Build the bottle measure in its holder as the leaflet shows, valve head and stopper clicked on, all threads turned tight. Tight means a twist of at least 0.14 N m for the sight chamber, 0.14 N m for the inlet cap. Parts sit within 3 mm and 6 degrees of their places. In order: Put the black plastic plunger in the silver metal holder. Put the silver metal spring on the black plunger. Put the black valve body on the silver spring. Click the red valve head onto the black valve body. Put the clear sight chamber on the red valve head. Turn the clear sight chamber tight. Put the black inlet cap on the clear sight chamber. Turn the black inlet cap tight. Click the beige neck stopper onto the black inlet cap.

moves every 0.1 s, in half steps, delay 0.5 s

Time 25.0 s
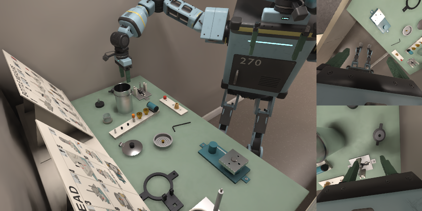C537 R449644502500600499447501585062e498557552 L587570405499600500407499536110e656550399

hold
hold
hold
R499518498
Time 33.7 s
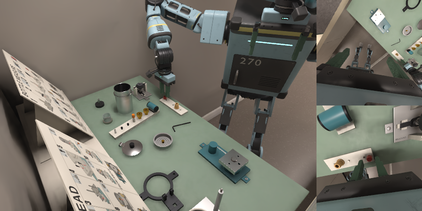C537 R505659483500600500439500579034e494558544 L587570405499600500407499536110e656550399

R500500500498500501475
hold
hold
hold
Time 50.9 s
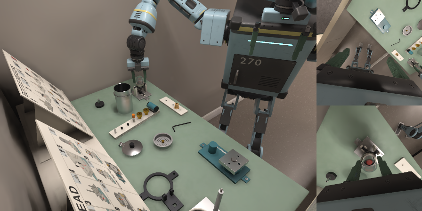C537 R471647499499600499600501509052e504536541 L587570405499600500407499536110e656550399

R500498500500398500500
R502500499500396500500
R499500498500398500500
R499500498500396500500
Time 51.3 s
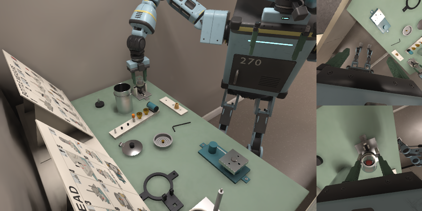C537 R471647499499600499582501557052e504540545 L587570405499600500407499536110e656550399

R500500500500396500500
R500500500500396500500
R500500500502398499500
R500500500502396499500
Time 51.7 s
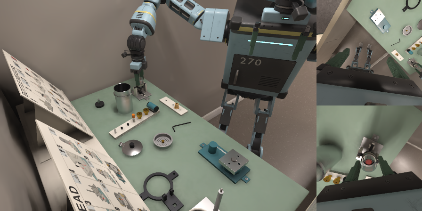C537 R471647499499600499518501598052e503545551 L587570405499600500407499536110e656550399

R500500500500396500500
R500500500500396500500
R500500500500398500500
R500500500500398500500
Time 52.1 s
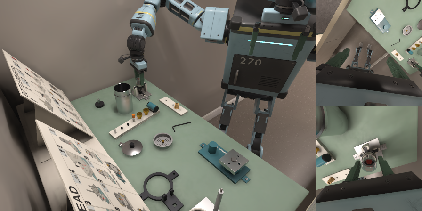C537 R471647499500600499443501582052e503549555 L587570405499600500407499536110e656550399

R500500500500398500500
R500500500500396500500
R500500500500396500500
R500500500500396500500
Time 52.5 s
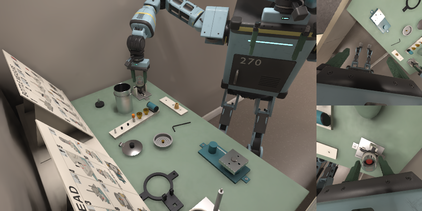C537 R471647499500600500401500517052e503552557 L587570405499600500407499536110e656550399

R500500500500398500500
R500500500500396500500
R500500500500396500500
R500500500500396500500
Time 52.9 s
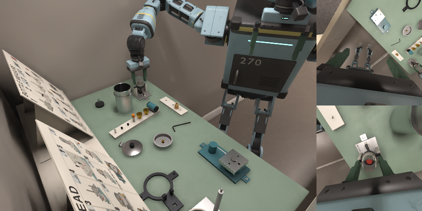C537 R471647499499600500418499442052e503555559 L587570405499600500407499536110e656550399

R500500500500400500500
R500500500500420500500
R500500500500442500500e498512505
R500500500500470500500
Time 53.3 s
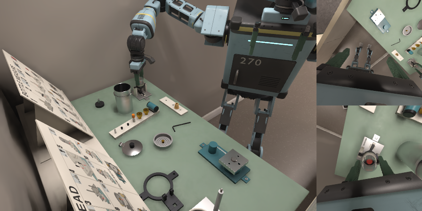C537 R471647499499600500483500402052e503557560 L587570405499600500407499536110e656550399

R500500500500492500500
hold
hold
R499500498500504500478
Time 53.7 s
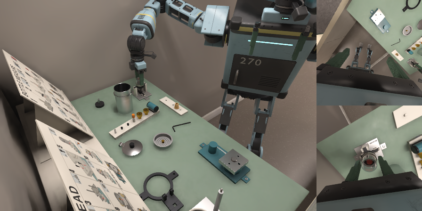C537 R471647499499600500548500412052e503558561 L587570405499600500407499536110e656550399

R500500500500512500500
R500500500500536500500
R500500500500562500500
R500500500500584500500
R500500500500596500500
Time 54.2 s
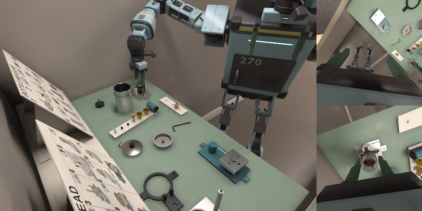C537 R471647499499600500555500416052e502559562 L587570405499600500407499536110e656550399

R500500500500600500500
R500500500500602500500
R500500500500602500500
R500500500500604500500
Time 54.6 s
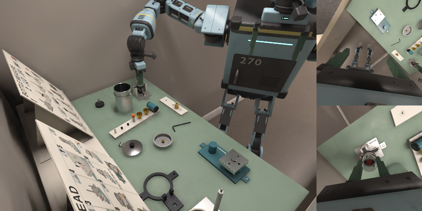C537 R471647499499600500531500405039e502559561 L587570405499600500407499536110e656550399

R500500500500604500500
R500500500500602500500
R500500500500602500500
R500500500500602500500
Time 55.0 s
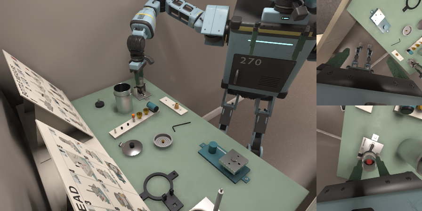C537 R471647499499600500458499409039e502556560 L587570405499600500407499536110e656550399

R500500500500602500500
R500500500500602500500e502494495
R500500500500602500500
R500500500500600500500
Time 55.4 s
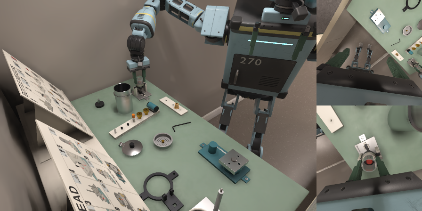C537 R471647499499600499406499465039e503554558 L587570405499600500407499536110e656550399

R500502500500602500500
R500500500500604500500
R500500500500604500500
R501500502500602500500
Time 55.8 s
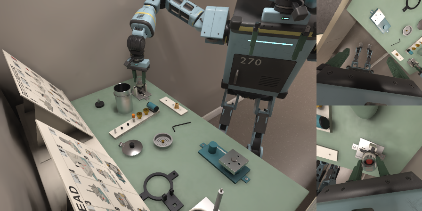C537 R471647499499600499409500541039e503552557 L587570405499600500407499536110e656550399

R501500502500602500500
R500500500500602500500
R498500501500600500500
R498500501500602500500
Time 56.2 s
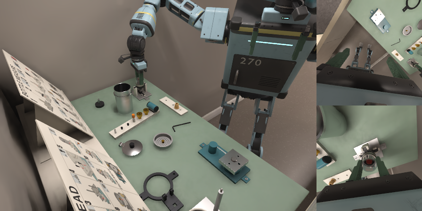C537 R471647499499600499464500593039e503549554 L587570405499600500407499536110e656550399

R498500501500602500500
R500500500500602500500
R501500502500602500500
R501500502500598500500
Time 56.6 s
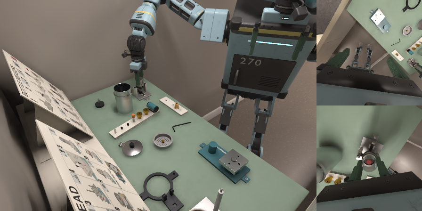C537 R471647499499600499539501592039e503545551 L587570405499600500407499536110e656550399

R500500500500580500500e502476465
R498500501502556499500
R498500501502530499500
hold
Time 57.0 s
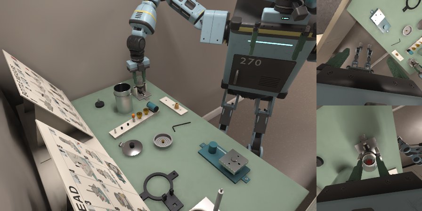C537 R471647499500600499592501538039e504540545 L587570405499600500407499536110e656550399

hold
R501500502501496502513
R501500502501490502500
R500500500500464500500
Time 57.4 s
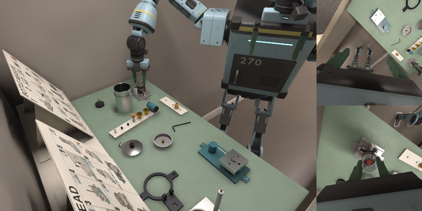C537 R471647499500600499598500479039e504535539 L587569405499600500407499536110e656550399

R499500498500438500500
R500500500500418500500
R500502500500406500500
R500502500500400500500
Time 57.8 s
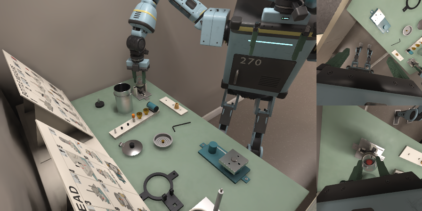C537 R471647499500600500597500476039e504535538 L587570405499600500407499536110e656550399

R500500500500398500500
R500500500500398500500
R500500500502402499500
R500500500500400500500
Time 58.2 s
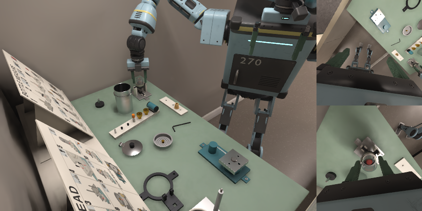C537 R471647499499600500598501518052e504538543 L587570405499600500407499536110e656550399

R500500500500400500500
R502500499500400500500
R500500500500400500500
R500500500502400499500
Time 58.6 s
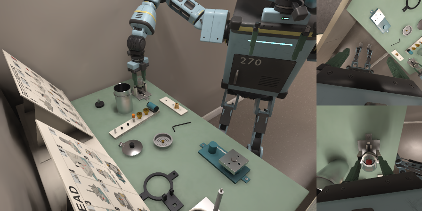C537 R471647499499600499558501581052e503544550 L587570405499600500407499536110e656550399

R500500500502400499500
R500500500500400500500
R500500500500400500500
R500500500500398500500
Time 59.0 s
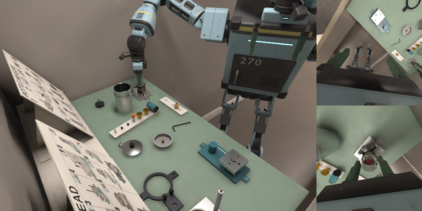C537 R471647499499600499486501599052e503548554 L587570405499600500407499536110e656550399

R499500498500398500500
R499500498500400500500
R500500500500400500500
R500500500500398500500
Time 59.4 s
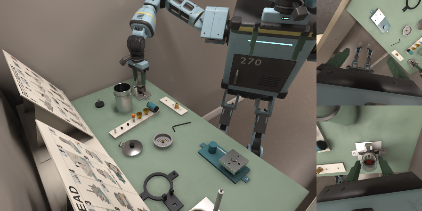C537 R471647499499600500421500562052e503551556 L587570405499600500407499536110e656550399

R500502500500400500500
R500500500500400500500
R500500500500398500500
R500500500500400500500
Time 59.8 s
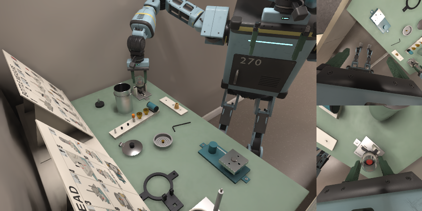C537 R471647499499600499400499490052e502554558 L587570405499600500407499536110e656550399

R500500500500400500500e499514507
R500500500500400500500
R500500500500404500500
R500500500500422500500
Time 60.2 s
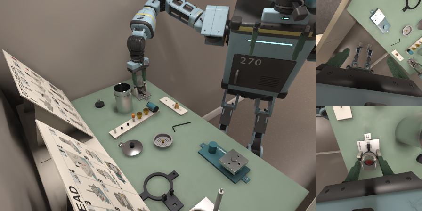C537 R471647499499600499435499424052e502556559 L587570405499600500407499536110e656550399

R500500500500444500500
R500500500500470500500
hold
hold
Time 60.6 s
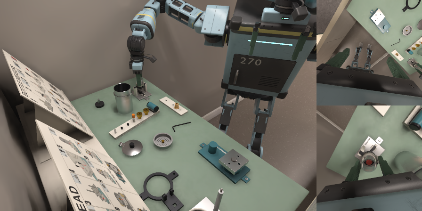C537 R471647499499600499507499400052e502558561 L587570405499600500407499536110e656550399

R500500500500504500478
R500500500500512500500
R500500500500538500500
R500500500500566500500
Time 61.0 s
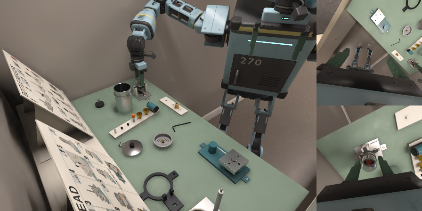C537 R471647499499600499548500413052e502559561 L587570405499600500407499536110e656550399

R500500500500586500500
R500500500500600500500e501496497
R500500500500606500500
R500500500500606500500
